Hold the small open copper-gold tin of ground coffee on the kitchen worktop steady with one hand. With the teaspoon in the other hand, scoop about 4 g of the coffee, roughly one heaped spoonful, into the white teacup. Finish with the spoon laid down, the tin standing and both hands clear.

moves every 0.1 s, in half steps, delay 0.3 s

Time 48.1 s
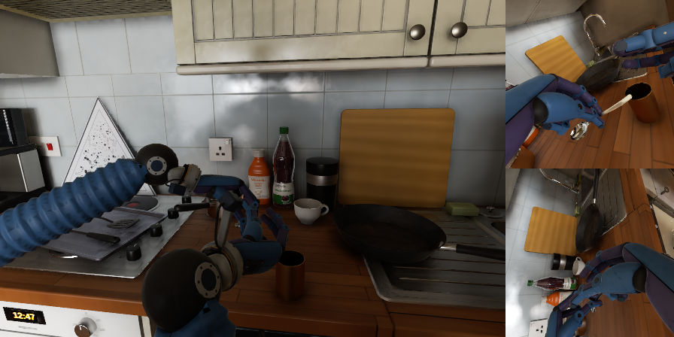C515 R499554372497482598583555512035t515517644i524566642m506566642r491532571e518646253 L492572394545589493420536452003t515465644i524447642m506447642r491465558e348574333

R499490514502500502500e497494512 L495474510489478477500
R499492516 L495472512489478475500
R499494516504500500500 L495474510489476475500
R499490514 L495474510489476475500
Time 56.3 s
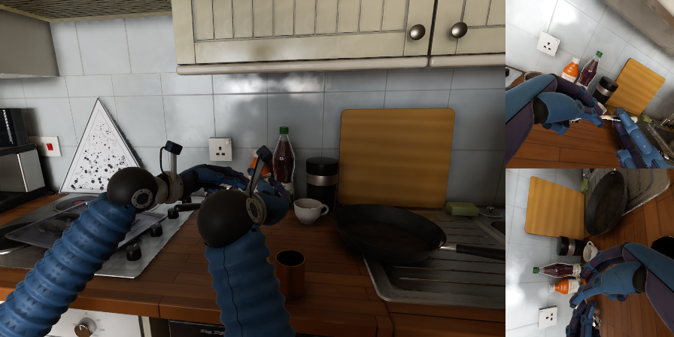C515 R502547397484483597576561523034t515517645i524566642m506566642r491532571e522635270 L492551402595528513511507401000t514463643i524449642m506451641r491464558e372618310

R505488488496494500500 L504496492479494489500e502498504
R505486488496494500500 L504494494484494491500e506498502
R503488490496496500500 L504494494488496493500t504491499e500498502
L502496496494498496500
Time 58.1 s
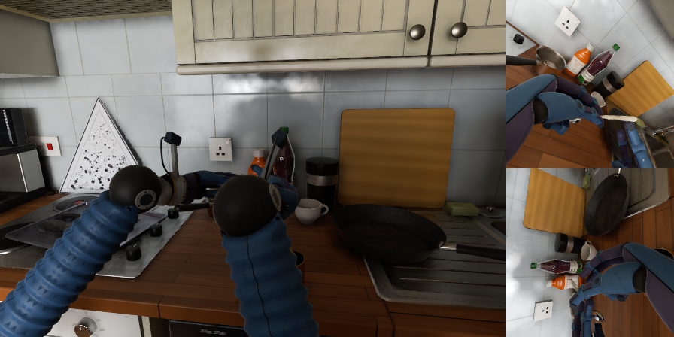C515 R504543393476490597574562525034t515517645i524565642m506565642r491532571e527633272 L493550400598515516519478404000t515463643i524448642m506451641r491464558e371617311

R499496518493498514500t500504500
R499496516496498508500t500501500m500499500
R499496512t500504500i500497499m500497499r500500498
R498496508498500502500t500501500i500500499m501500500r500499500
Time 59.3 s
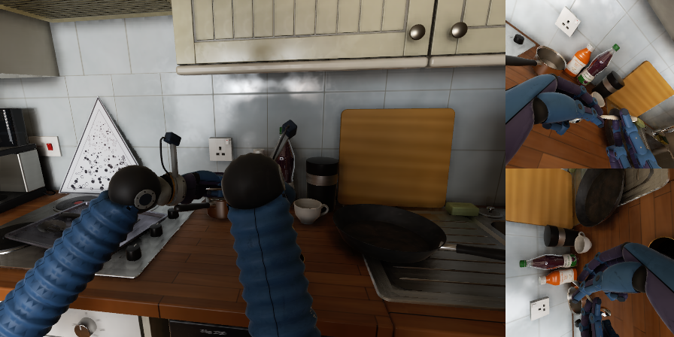C515 R504544399475495597564574521019t515524645i524558642m507558642r491531571e520630278 L493550400598515516519478404000t515463644i524448642m506451642r491464558e371617311

Rt500505500i500495500m500494500
Rt500504499i500495500m500495500
Rt499500500i500499500m500499499
Rt500504500i499499499m500498498r500500499
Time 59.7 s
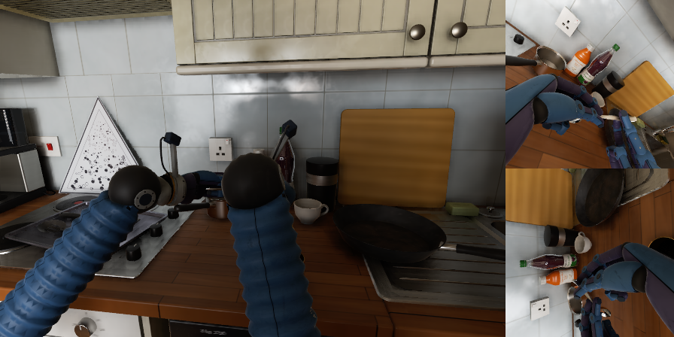C515 R504544399475495597564574521003t515532644i524550642m507550643r491531571e520630278 L493550400598515516519478404000t515463644i524448642m506451642r491464558e371617311

Rt501508500i499498498m499496497r500500496
Rt501511499i499496498m499495497
Rt501509499r500500496
Rt501509499i499495498m500493497r500501496
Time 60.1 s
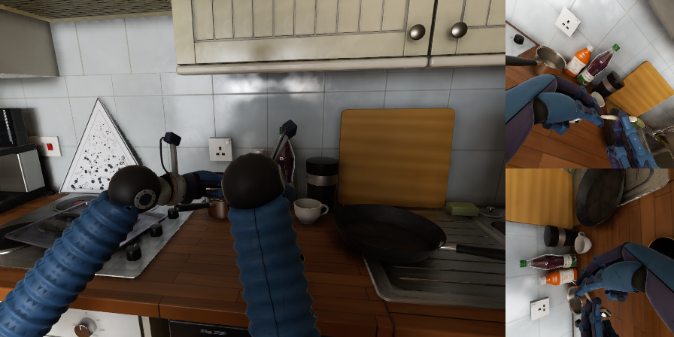C515 R504544399475495597564574521001t515533644i523548642m507549642r491532570e520630278 L493550400598515516519478404000t515463644i524448642m506451642r491464558e371617311

hold
Rr500501497
Rr500501497
hold
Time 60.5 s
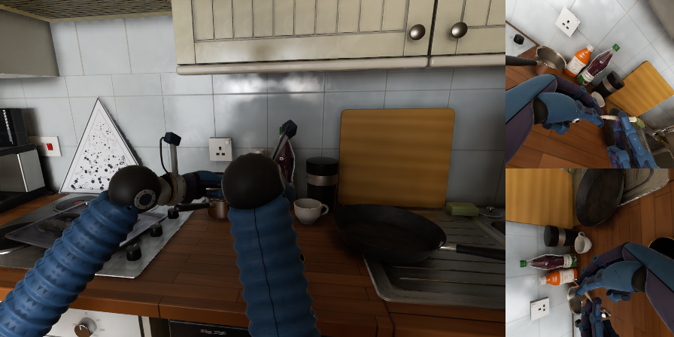C515 R504544399475495597564574521000t515534644i524548642m506548642r491532564e520630278 L493550400598515516519478404000t515463644i524448642m506451642r491464558e371617311

Rr500501497
hold
Rr500501498
hold
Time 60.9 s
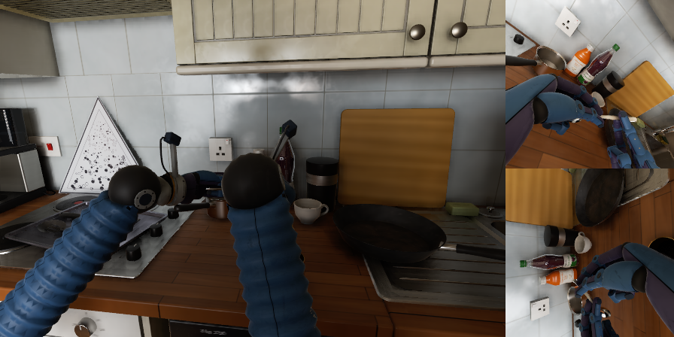C515 R504544399475495597564574521000t515534644i524548642m507548643r491533561e520630278 L493550400598515516519478404000t515463644i524448642m506451642r491464558e371617311

Rr500502499
hold
Lt501496499i499504498
Lt500499500i500501500m500501500
Lt500501500i500499500m500499500
Lm500498500
Lt500501501i500499500m500498500
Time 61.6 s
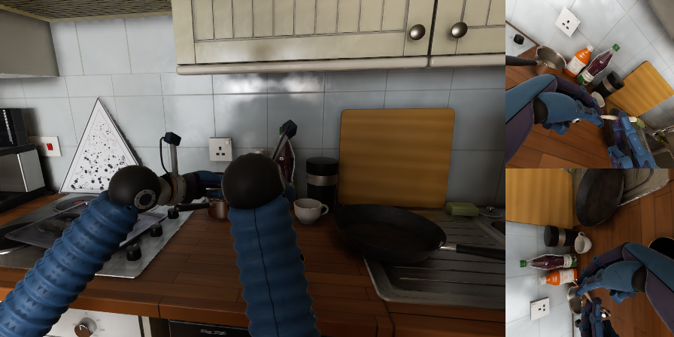C515 R504544399475495597564574521000t515534644i524548642m507548643r491536558e520630278 L493550400598515516519478404000t515463644i524448642m506451642r491464558e371617311

Li500499500m500498500
Lt501506501i500495500m500495500r500500501
Lt501511500i500492499m500492500r500502506
Lt500513500i500490500m500489500r500504508
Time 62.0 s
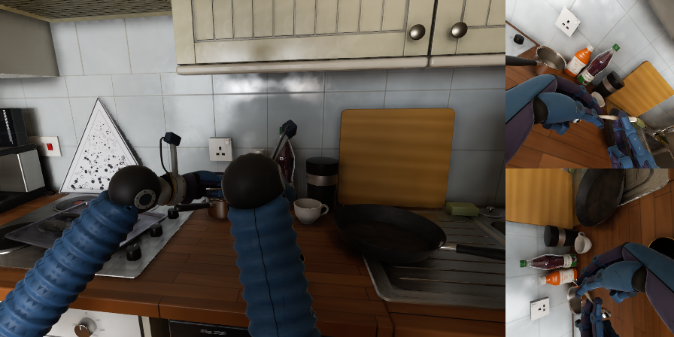C515 R504544399475495597564574521000t515534644i524548642m507548643r491536558e520630278 L493550400598515516519478404002t514465644i524446643m506449642r491464558e371617311

Lt500513499i500490500m500489500r500504508
Lt500512499i500490500m500489500r500502506
Lt500512499i500490500m500489500r500500504
Lt500512499i500489500m500489500r500500503
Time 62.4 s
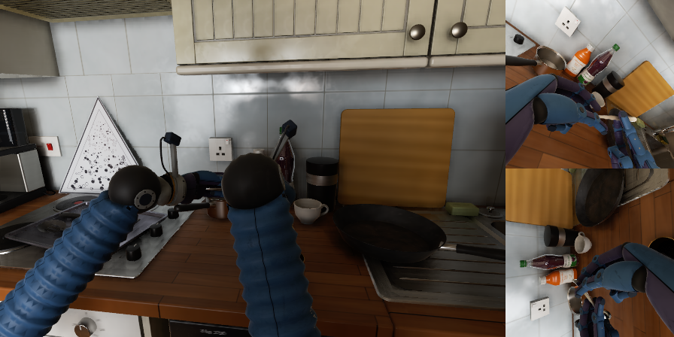C515 R504544399475495597564574521000t515534644i524548642m507548642r491536558e520630278 L493550400598515516519478404024t515477645i524437642m506439642r491468564e371617311

Lt500512499i500489500m500489500
Lt500512498i500489500m500490500r500500501
Rt502510500i499497499m499494496 Lt500512498i500489500m500490500
Lt500511498i500490500m500490500
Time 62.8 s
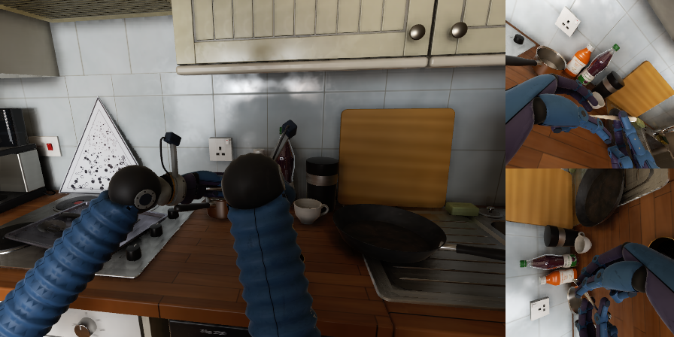C515 R504544399475495597564574521000t515534644i524548642m507548642r491536558e520630278 L493550400598515516519478404052t515491644i524423642m506425642r491469570e371617311

Lt500511501i500490500m500490500
Lt500508502i500495500
hold
Li500501500
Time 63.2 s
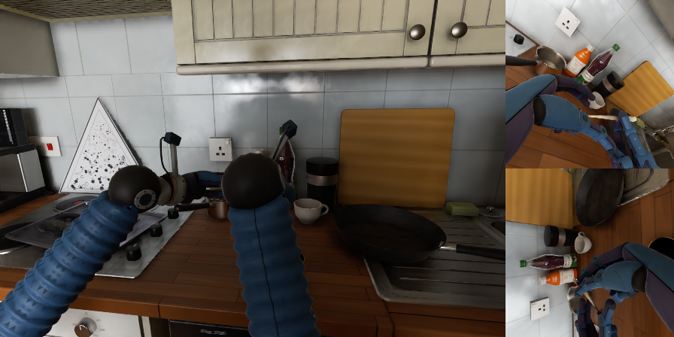C515 R504544399475495597564574521000t515534644i524548642m506548642r491536558e520630278 L493550400598515516519478404077t515504642i524411642m506413642r491469571e371617311

L502496500
hold
L500496500
L500496500
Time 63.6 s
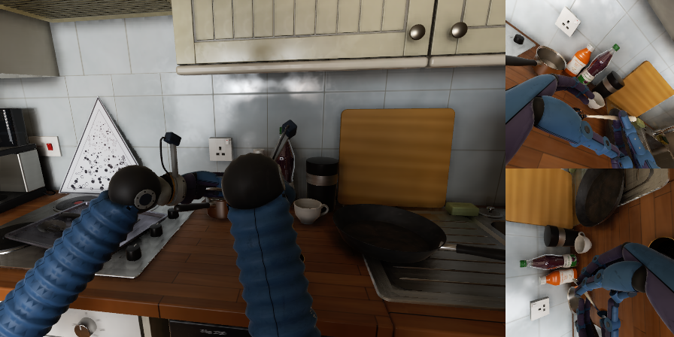C515 R504544399475495597564574521000t515535644i524549642m506548642r491536558e520630278 L493550400598515516519478404091t515512644i524406642m507406642r491469571e371617311

L500496500
L498496500
L494494502
R500496496 L486488505
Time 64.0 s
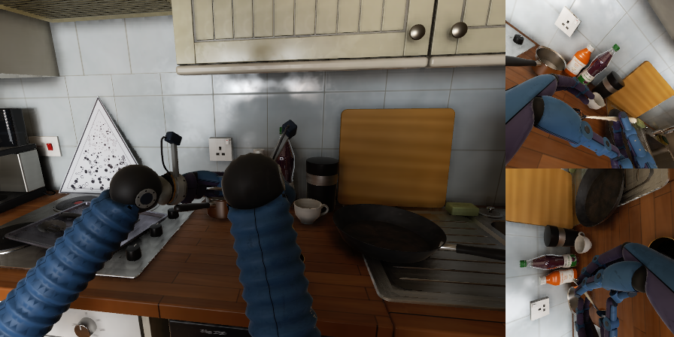C515 R504544399475495597564574521000t515535644i524549642m506548642r491536558e520630278 L493550401598515516519478404091t515512644i524406642m507406642r491469571e372616312

Re508498498 L478484503
R502494492t500509499i499495498m500494497 L470486500500502500500
R503490484 L464496492502504502500e458496498
R505488476500498498500 L461514482504506504500e445504491
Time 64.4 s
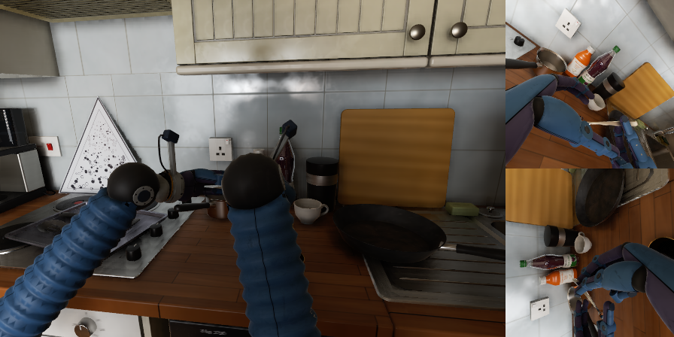C515 R504544399475495597564574521000t516535644i524549642m506548642r491536558e520630278 L492549402598515516519478404091t515512644i524406642m507406642r491469571e371616312

R509486472500498496500 L465530472504510504500
R514486469499496490500 L476538465506516506500
R521486471497490482500e564492489 L494540466508518508500
R527490475497486476500e593484485 L512538467508518510500
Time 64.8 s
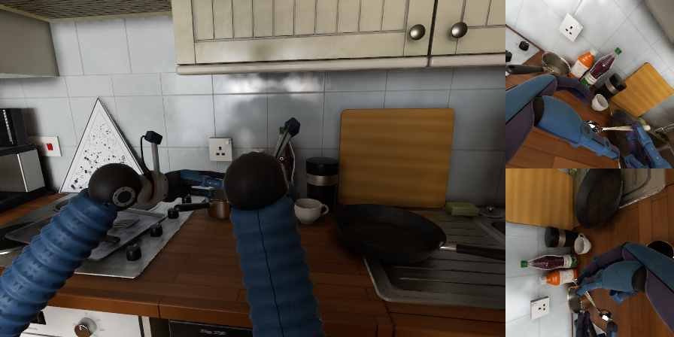C515 R504542396474495597565573521000t515534644i524548642m507548642r491536558e522630278 L485549400598516514517480404091t515512644i524406642m507406642r491469571e362615311

R531492478497484472500e595482483 L527532471508520510500
R531494480495484470500e585482482 L533530474510520509500
R529492481495484470500e581478482 L535528476510520509500
R527490481494482468500 L535528474508520510500
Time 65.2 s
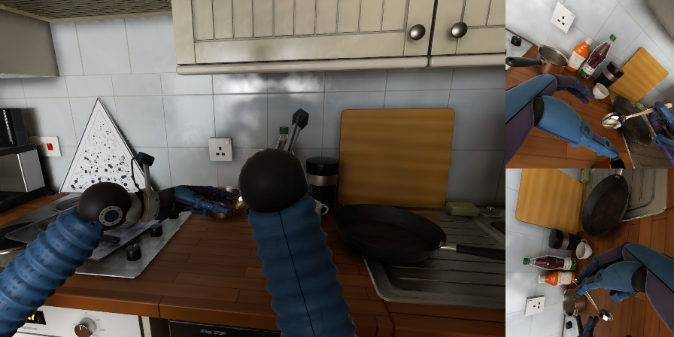C515 R508541390468499595572565524000t515534644i524548642m507548642r491536558e534628276 L483559393598521503506486401091t515512644i524406642m506406642r491469571e353617307

R527492481494482468500 L533528474508520510500
R527490481496482468500 L533526476508518510500
R527490481496482468500 L535526476508518510500
R527492483495484470500e573468476 L533526476508518510500
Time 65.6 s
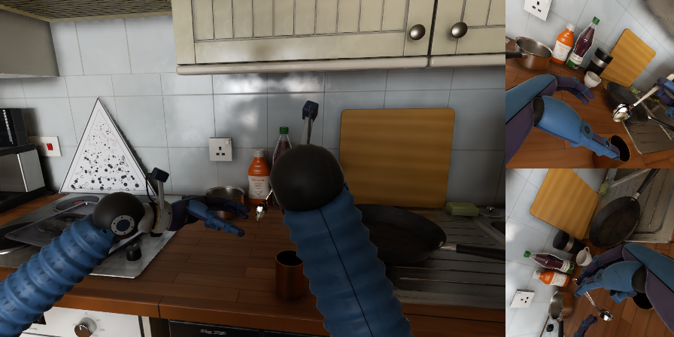C515 R514540387458511590581549532000t515534644i524548642m507548642r491536558e552624272 L490566387595528491492492401091t515512644i524406642m506406642r491469571e351614309

R523492485497486474500e565470479 L527522479508518510500
R515492487497488478500 L521516483506514508500
R509494490497492486500 L513510487504508504500
R504494494500496492500 L506502492502504502500
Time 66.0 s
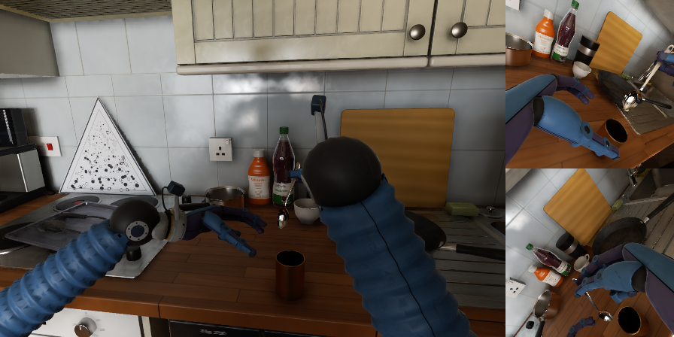C515 R520540383451526583586528542000t515534644i524548642m507548642r491536558e568618268 L498574381590537479478498403091t515512644i524406642m506406642r491469571e351611312

R498496496500498496500 L500498496
hold
R498496498
hold
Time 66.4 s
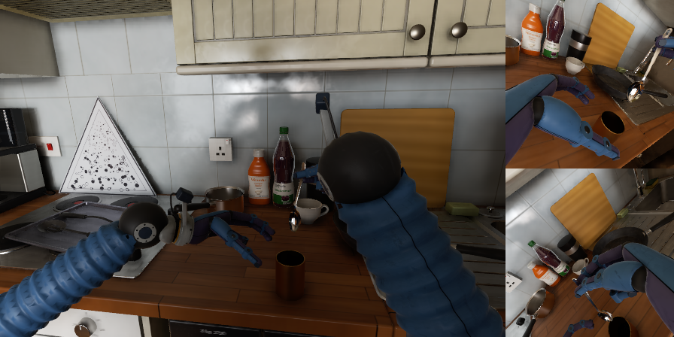C515 R522540381450531581586521546000t515534644i524548642m507548642r491536558e575614266 L501577379588540475472500404091t515512644i524406642m506406642r491469571e352610314

Rm499495498
hold
R494496498 L496496498
hold
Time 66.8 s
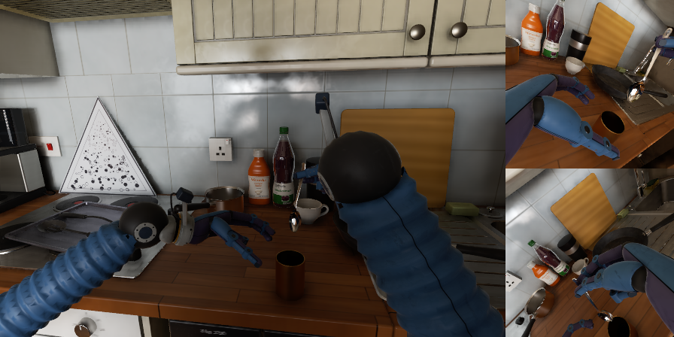C515 R522540381449532580586520546000t515534644i524548642m507548642r491536558e576614266 L501577379588541475472500404091t515512644i524406642m506406642r491469571e352610314

hold
hold
R498498498t501512499m500494497 L502504496
R498500498i498495498 L510512496
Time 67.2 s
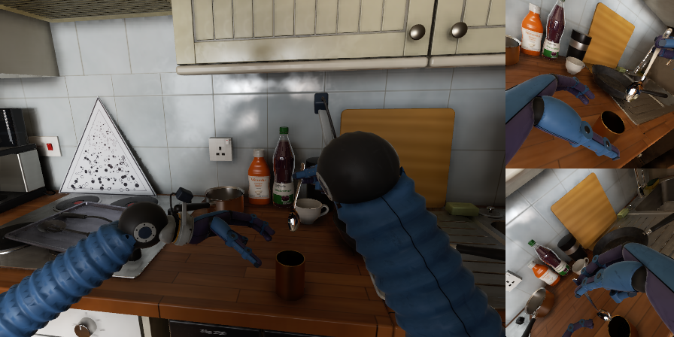C515 R522540381449532580586520546000t515534644i524548642m506548642r491536558e575614266 L501577379588541475472500404091t515512644i524406642m506406642r491469571e352610314

R498504498t501513499i498494498m500493497 L520524491
R498506498502498500500 L529532489
R498510498i499493497 L533536486e522516491
R498510498502498498500m499493496 L533532486502500500500
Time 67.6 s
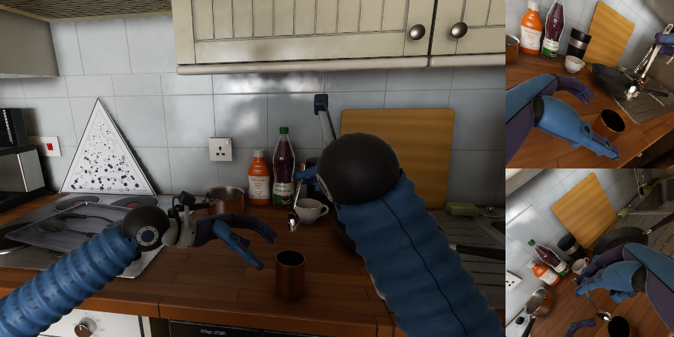C515 R522541381449532580586520546000t515535644i523549642m507548642r491536558e575614266 L503579379588541475472500404091t515512644i524406642m506406642r491469571e353610313

R498510498502498498500 L531524486
R498512496 L529518489
R498512496502498500500 L526514491
R498512498 L524510491
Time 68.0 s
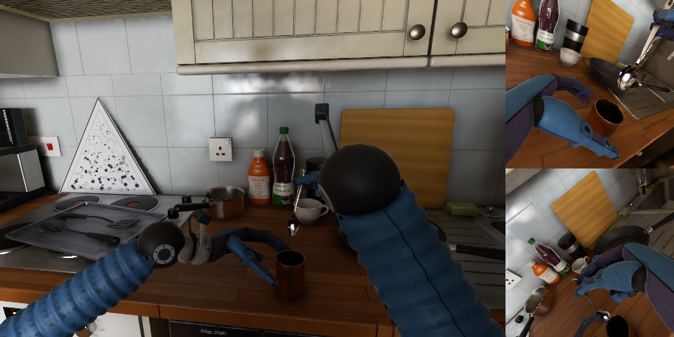C515 R522543381449531580586519548000t515535644i524548642m507548643r491536558e576615263 L510587376588541475472500404091t515512644i524406642m506406642r491469571e357614311

R500512500502498498500 L518506491
R500512498 L510502494t500499499i500501500m500502500
R498510498 Lt500494498i500505500m500505500
R496508498502498500500 Lt500491498i500508500m500508500
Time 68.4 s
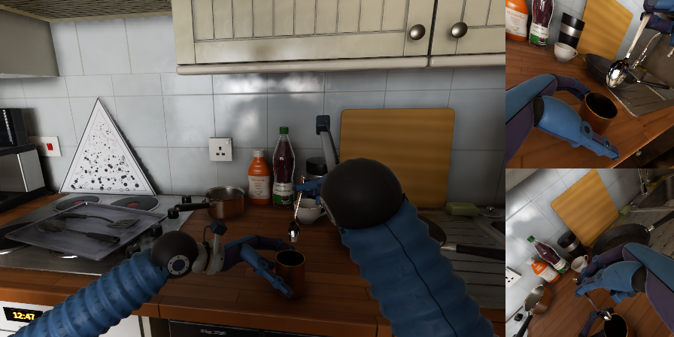C515 R522547381448530580585519549000t515535644i524548642m507548643r491536558e576618260 L516590375588541475472501404091t515512644i524406642m506406642r491469571e363616310

R496504498e505502490 Lt500491499i500510500m500510500
R498502498 Li500511500m500511500
Lt500493499i500511500m500511500
Lt500503500i499500500m500501500
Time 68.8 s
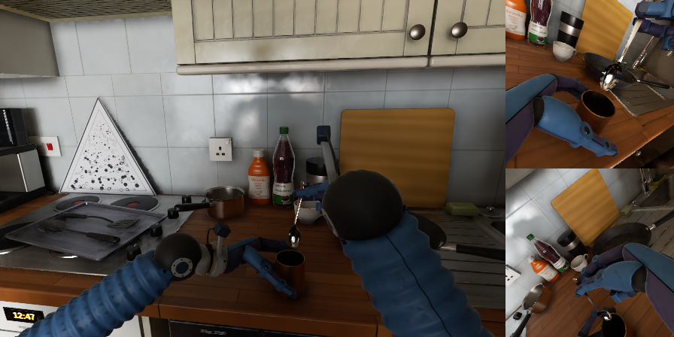C515 R522550381447530579585518550000t515535644i524548642m507548643r491536558e576619257 L517591374588541475472500404080t514507645i524413642m506413642r491469571e364617310

Lt500498501i499500499m500503498r500499498
Lt501492503i499502499m500505498r500500496
Lt501489503i500504499r500500496
Lt500490502i500506499m500507499r500500496
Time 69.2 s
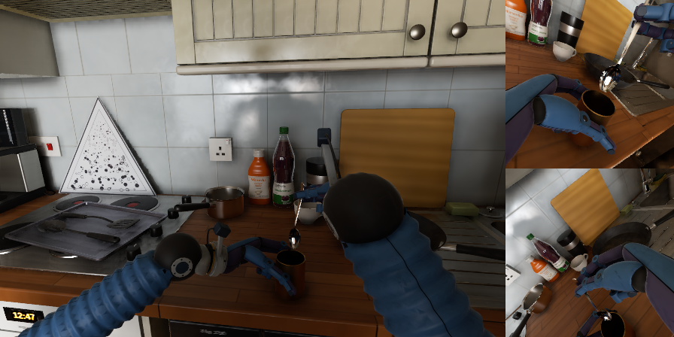C515 R522550381447530579585518550000t515535644i524548642m507548643r491536558e577619256 L517591374588541475472501404071t514505642i524419643m507418643r491469571e364617310

Lr500499496
Lt500493501m499508498
Lr500499497
Lr500499497
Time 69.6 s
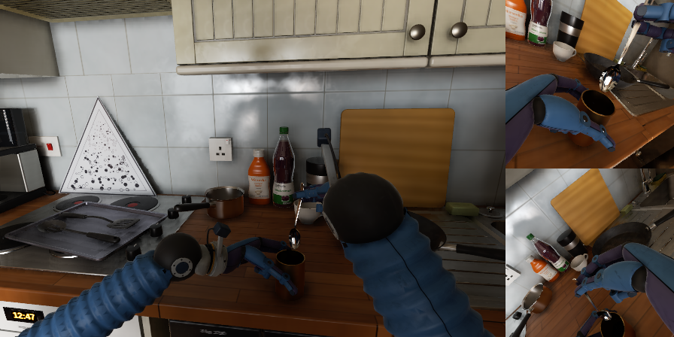C515 R522550381447530579585518550000t515535644i524548642m507548643r491536558e577619256 L517591374588541475472501404067t515501644i523420642m507418642r491468566e364617310

R498498496502500498500
R496508494504500494500 Lm500507499r500499497
R492520492508500492500
R488534493511498487500
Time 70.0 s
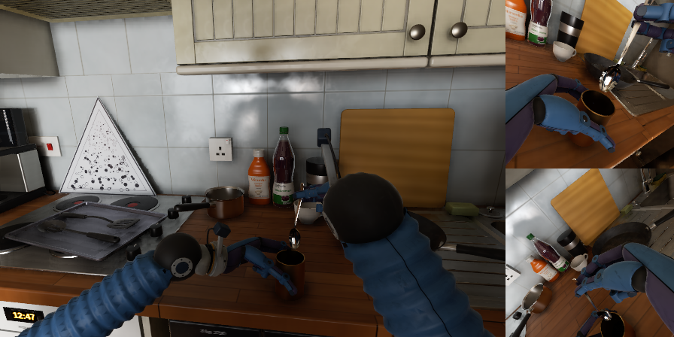C515 R522550381447530579585517550000t515535644i524548642m507548643r491536558e577619256 L517591374588541475472501404067t515502643i524420642m506418642r491467561e364617310

R486542491515496485500 Lr500498499
R490544491511498487500e501524450
R494542494508500492500e500518460
R496538498
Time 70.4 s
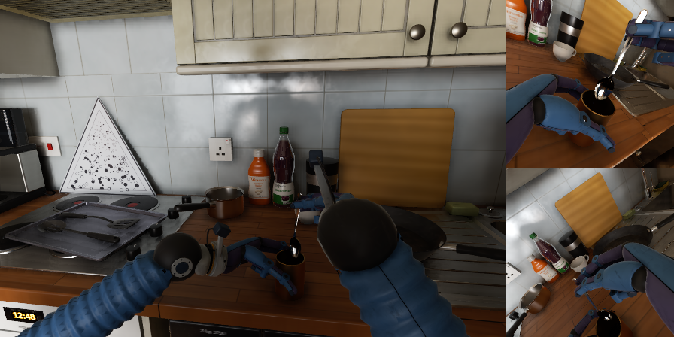C515 R521556380448529581585508552000t515535644i524548642m507548643r491536558e577622251 L517591374588541475472501404067t515502643i524420642m506418642r491466559e364617310

R498538500
R500536500
R500532500498500502500
R502522502490500508500e500502496
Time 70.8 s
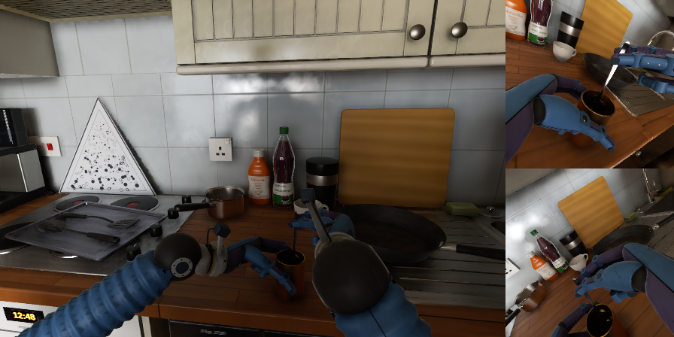C515 R520565379449527582585501553000t515535644i524548642m507548643r491536558e577627242 L517591374588541475472501404067t515502643i524420642m506418642r491464558e364617310

R504512504485500517500e503494512
R506504506481500519500
R504502506479500521500
R504504506479500519500
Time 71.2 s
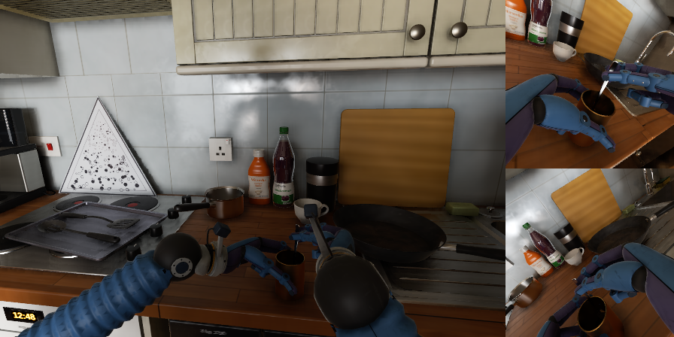C515 R521572380448529580585507552000t515535644i524548642m507548643r491536558e576629238 L517591374588541475472501404067t515502643i524420642m506418642r491464558e364617310

R502508504481500519500
R500508502481500517500
R498510500481498517500
R498508500483498517500e497494516
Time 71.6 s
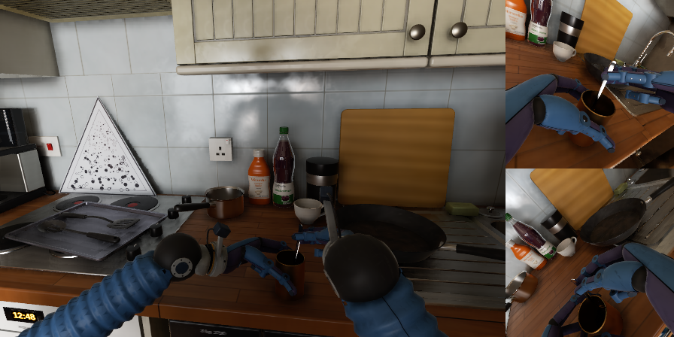C515 R522574381443532576582527550000t516535644i524548642m507549643r491536558e575628243 L517591374588541475472501404067t514502643i523421642m506418642r491464558e364617310

R500506502483500517500e497494516
R504496504483500515500
R506492506483500515500
R508488510483500517500
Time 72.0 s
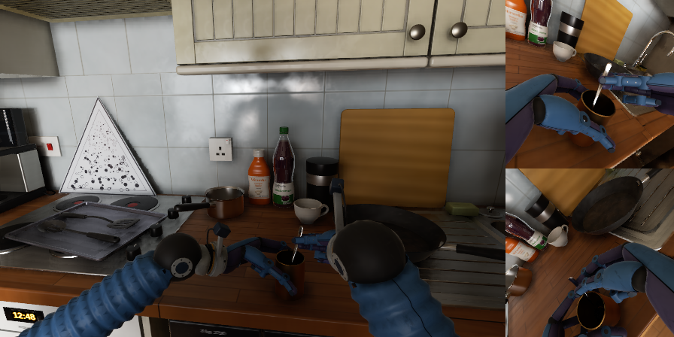C515 R522576381439534572577544546000t516535644i524548642m507547642r491536558e574627246 L517591374588541475472501404067t515502643i524421642m506418642r491464558e364617310

R511482513483500517500
R513484515481500519500
R515488515477500521500
R517494515475500523500
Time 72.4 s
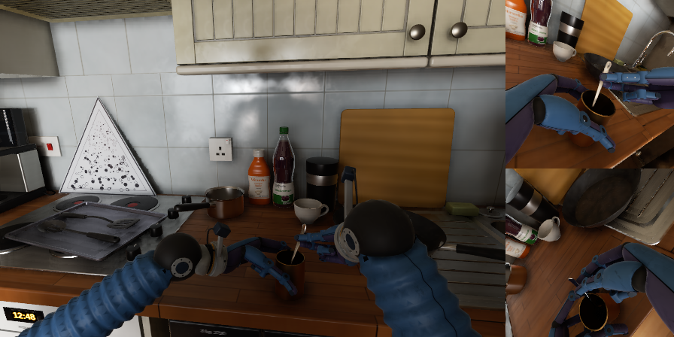C515 R524575383434535567571558539000t515535644i524548642m507547642r491536558e573625251 L517591374588541475472501404067t515502643i524421642m506418642r491464558e364617310

R517496515475500523500
R515500513475500525500
R513504513475500525500
R513508511475500523500e491488524
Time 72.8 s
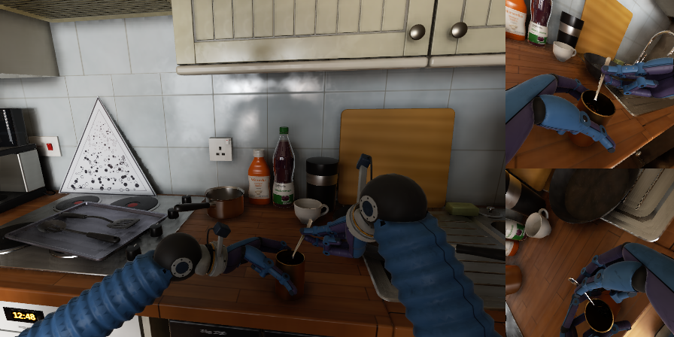C515 R527574387429535561560575527000t515535644i524548642m507547642r491536558e570622259 L517591374588541475472501404067t515502643i524421642m506418642r491464558e364617310

R511508511475500523500e509480518
R510508509475500525500e525472511
R508510508475500525500e530472506
R508510508475500525500e530472506
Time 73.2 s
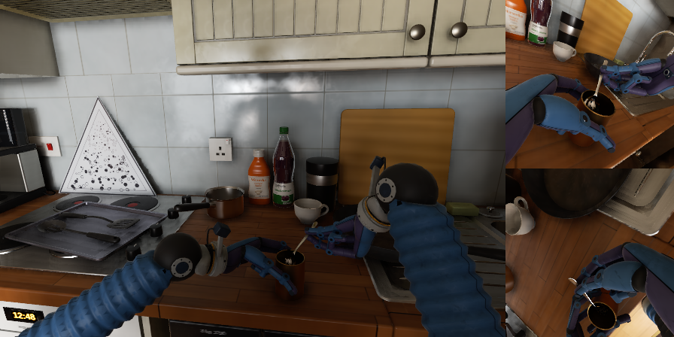C515 R530576389423532555545588512000t515535644i524548642m507547642r491536558e567620266 L517591374588541475472501404067t515502643i524421642m506418642r491464558e364617310

R508510508475500525500e530472506 L498496498
R506510508475500525500e528472507
R506508506475500523500e526472505
R504506504479500521500e524474503
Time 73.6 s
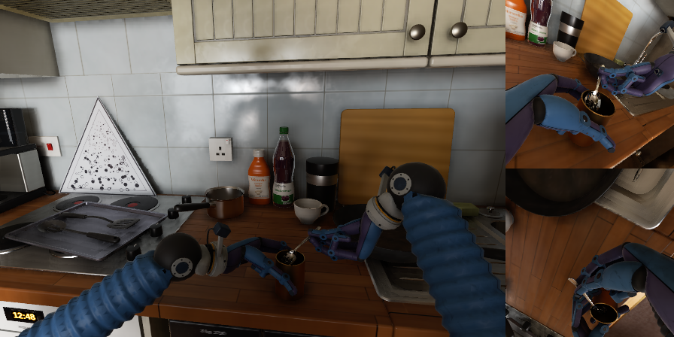C515 R532578391418527550530595497000t515535644i524548642m507547642r491536558e573614267 L517591374588541475472501404067t515502643i524421642m506418642r491464558e364617310

R502502502487500515500
R500498500492500508500
hold
hold
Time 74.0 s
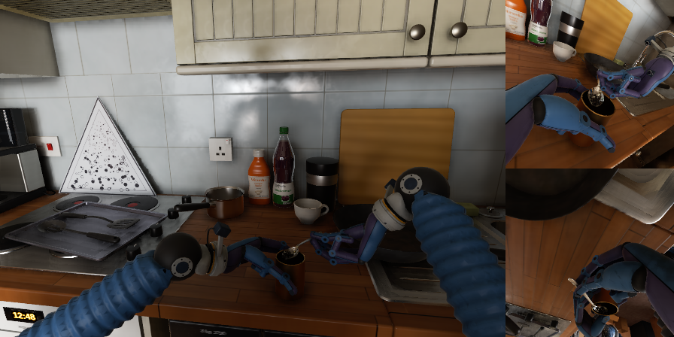C515 R533581393414521546513597479000t515535644i524548642m507547642r491536558e579608268 L517591375588541475472501404067t515502643i523421642m506418642r491464558e364617310

hold
Rm499495498
R498498498
Lt499493501i499504500
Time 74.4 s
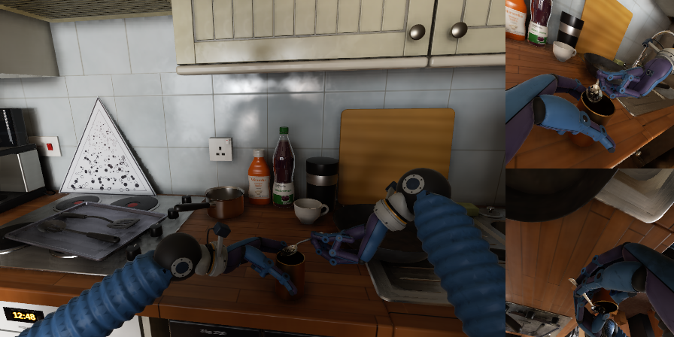C515 R533581393413520545509597476000t515535644i524548642m506546642r491536558e579608269 L517591374588541475472501404067t515502643i524421642m506418642r491464558e364617310

R498496498
hold
hold
Rt501513498m500497499
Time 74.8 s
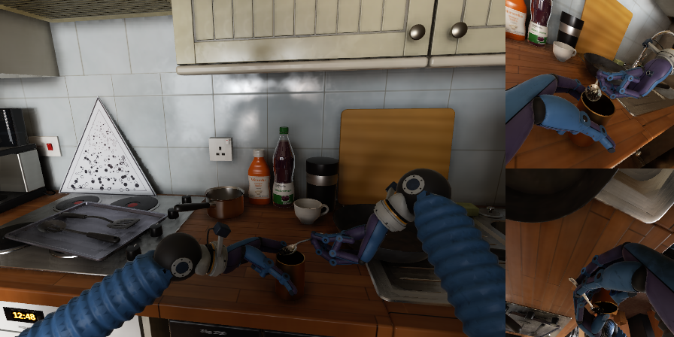C515 R533581393413520545509597476000t515535644i524548642m506546641r491536558e579608268 L517591374588541475472501404068t514502643i523420642m506418642r491464558e364617310

hold
hold
hold
hold
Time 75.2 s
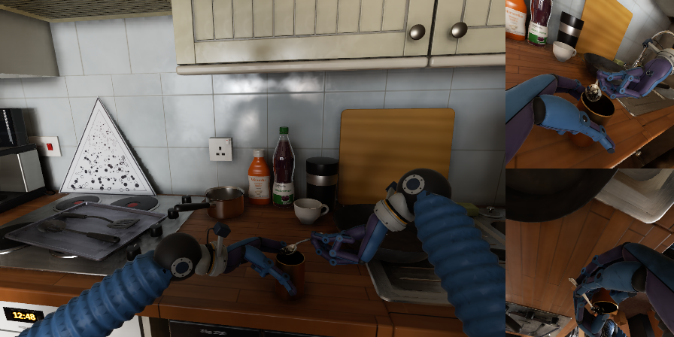C515 R533581393413520545509597476000t515535644i524548642m506546642r491536558e579608268 L517591374588541475472501404068t514502643i523420642m506418642r491464558e364617310

Rt501512499
Rt501508500i498495498m500499500
R498494498
R498488500
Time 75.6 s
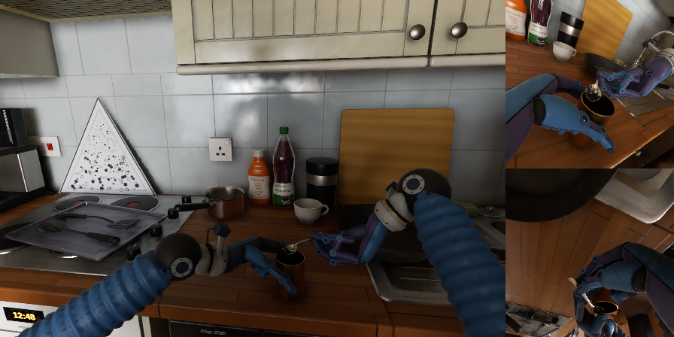C515 R533581393413520545509597476000t515535644i524548642m506546642r491536558e579608268 L517591374588541475472501404068t514502643i523420642m506418642r491464558e364617310

R500480500500502502500
R500472502498502504500e510482507
R502466506496504504500e526466507
R507460514496506504500t501508499m500496498e523464513
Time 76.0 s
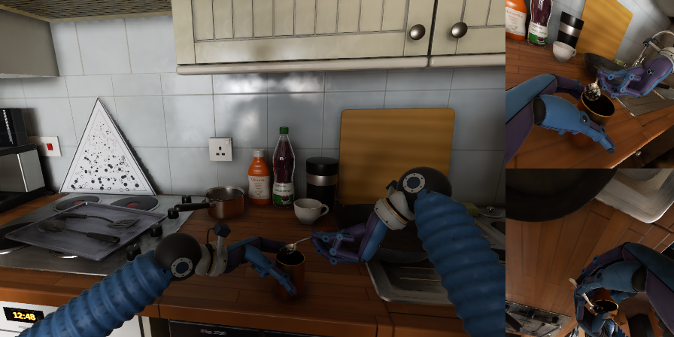C515 R534580393413519545509597476000t515535644i523548643m506547642r491536558e579608269 L517591374588541475472501404068t514502643i523420642m506418642r491464558e364617310

R513462523496510504500e507472522
R516468535498512504500 Lt501492502
R523474551500514504500 Lt501488502i500507499m500509498
R527484563500518502500
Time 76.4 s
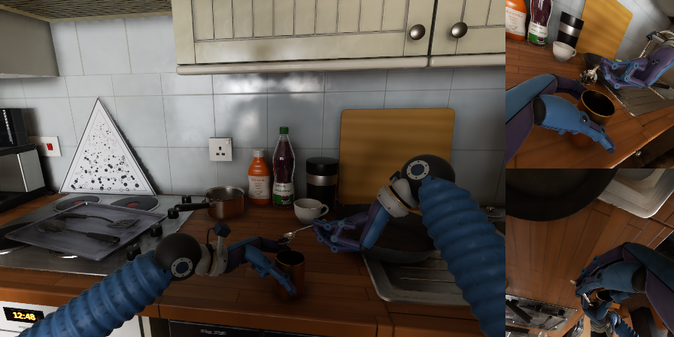C515 R535573396414518548505596473000t515535644i523548642m506548643r491536558e583602270 L517591374588541475472501404068t514502643i523420642m506418642r491464558e364617310

R532488571500522502500
R534490576500524502500t501510499i499495497m500495497
R534494578500524500500t501512499i499494497m500494497
R534494578500524500500e470474546
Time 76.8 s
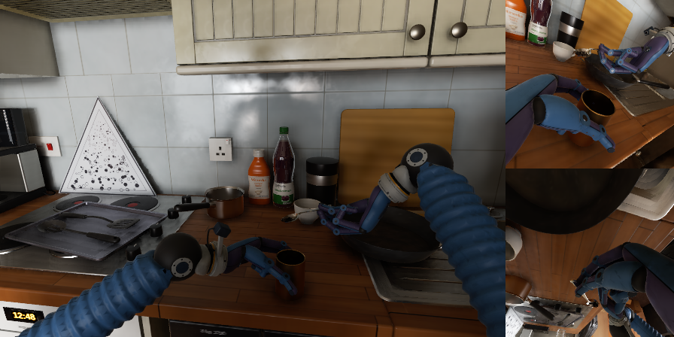C515 R541569408420516557499596472000t515535644i523547642m506548643r491536558e582597277 L517591374588541475472501404067t515502643i523421642m506418642r491464558e364617310

R536492578500526500500t502513499i498493498m499493497e466472548
R532492578500526500500
R534492578502524500500
R534494578500524500500
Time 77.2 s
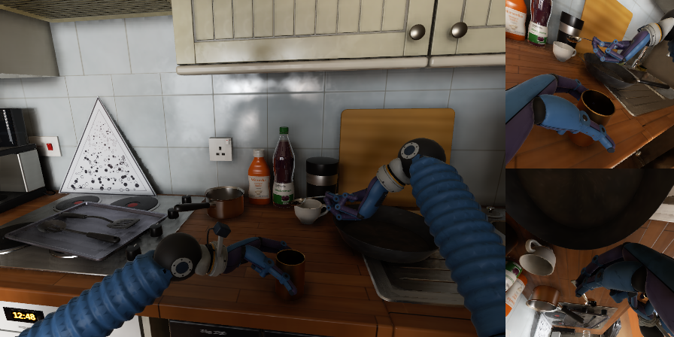C515 R549569426430515570493596472000t514536644i524547642m507548643r491536558e577591285 L517591374588541475472501404067t515502643i523421642m507418642r491464558e364617310

R534494574500524498500
R527492569502522496500
R523492557501520490500
R518490543501516484500
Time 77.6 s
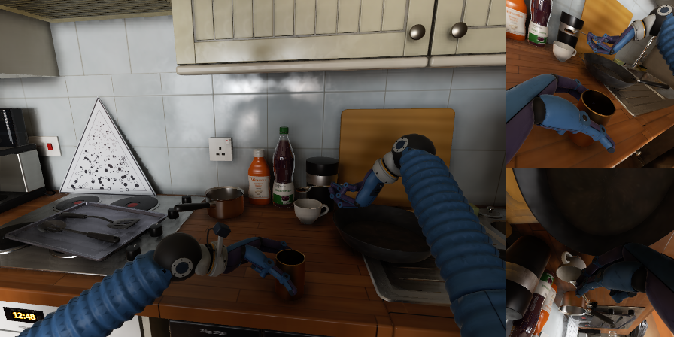C515 R556568442441515579489596473000t514536644i523547643m506547643r491536558e571583295 L517591374588541475472501404067t515502643i523421642m507418642r491464558e364617310

R511490527503512478500
R503490512503506472500
R496488504502504468500
R492488500500502466500
